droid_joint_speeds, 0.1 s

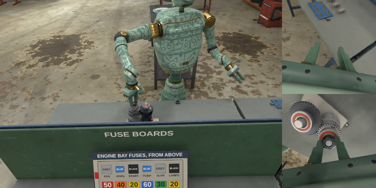R joints 120 66 -143 72 133 -79 173, 444 -560 229, 0 0 -100, 44 -90 0, 31. L joints -8 26 -14 121 1 -80 -101, 430 333 127, 74 36 -57, 45 -89 2, 45. Torso joints 455. Base. Camera 1368 -846 1018, -75 27 -60, 38 92 -5

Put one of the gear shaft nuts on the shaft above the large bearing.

[-0.02, -0.03, 0.01, -0.05, 0.03, -0.01, -0.02, 0.59, 0.01, 0.00, 0.00, -0.01, 0.01, 0.00, 0.00, 0.59, -0.001, 0.000, 0.000, 0.00]
